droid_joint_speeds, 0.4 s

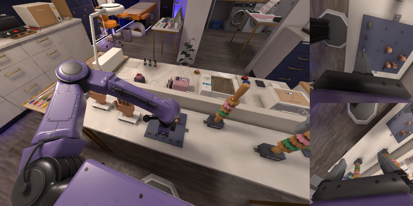R joints 168 69 57 117 66 155 -167, 320 -300 395, 0 0 -100, 50 87 0, 94. L joints 109 33 69 124 -58 -86 25, 365 60 88, 1 0 -100, 100 4 1, 0. Torso joints 686. Base. Camera 123 26 618, 61 22 -76, 34 -94 0

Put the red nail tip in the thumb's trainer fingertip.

[0.00, 0.00, 0.00, 0.00, 0.00, 0.00, 0.00, 0.00, 0.35, 0.85, 0.00, 0.40, 0.38, -0.42, -0.26, 1.00, 0.000, 0.000, 0.000, 0.000]
